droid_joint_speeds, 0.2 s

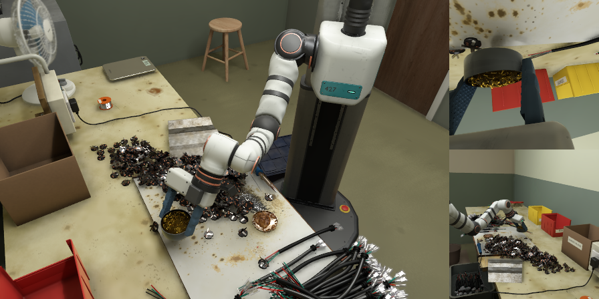R joints 45 6 72 -7 -82 18, 626 -311 71, 55 -22 -81, 37 93 0, 74. Torso joints 646. Camera 1051 -100 725, -73 -21 -65, -28 96 0

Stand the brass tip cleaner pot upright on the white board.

[0.00, -0.54, 0.11, -0.32, -0.10, -0.14, 0.35, 0.000]
